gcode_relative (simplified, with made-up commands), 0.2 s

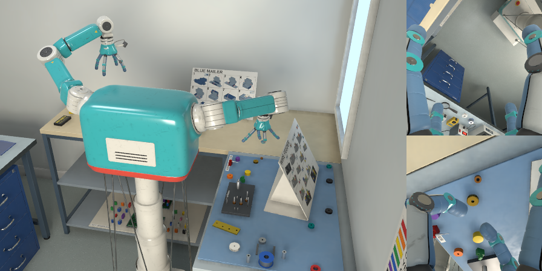R 506 -440 119, -1 0 -100, -91 -41 1, 24, tips 0 -19 112, 92 0 112, 0 19 111, -96 0 109. L 416 308 486, 0 0 -100, 0 -100 0, 126, tips 0 73 123, 73 0 123, 0 -73 123, -73 0 123. Base. Camera -1319 -544 1175, 85 19 -49, 22 -98 0

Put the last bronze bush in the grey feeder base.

T1 G91 G1 X2.7 Y-5.4 Z-37.4 A-0.2 B-0.2 C2.7 S24.5
